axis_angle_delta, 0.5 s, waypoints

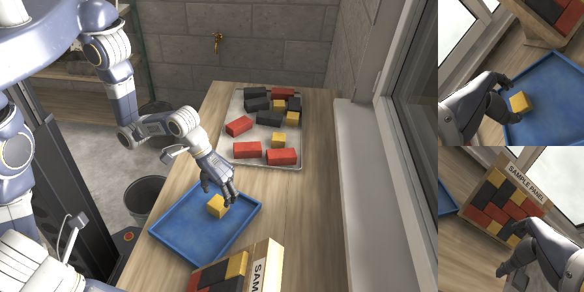R 340 -357 175, 0 0 -100, 100 0 0, 96, tips 15 -12 123, 21 106 124, 4 106 125, -13 107 122, -28 104 102. L 414 34 83, -1 0 -100, -91 42 0, 63, tips 15 -8 124, 23 -85 126, 6 -86 125, -10 -40 66, -22 -39 59. Base. Camera 572 -522 775, -19 73 -66, 98 21 -4

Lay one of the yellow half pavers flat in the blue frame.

right position: 0.0 0.0 0.0; rotation: -0.53 -0.85 0.02 0.1
left position: 0.1 0.5 -2.2; rotation: 0.05 0.14 -0.99 0.5; gripper: 6.1; thumb: 0.0 -0.4 0.0; index: 0.0 0.1 0.0; middle: 0.0 0.2 0.0; ring: 0.0 0.0 0.0; little: 0.0 0.0 0.0
base: 0.0 0.0 0.0
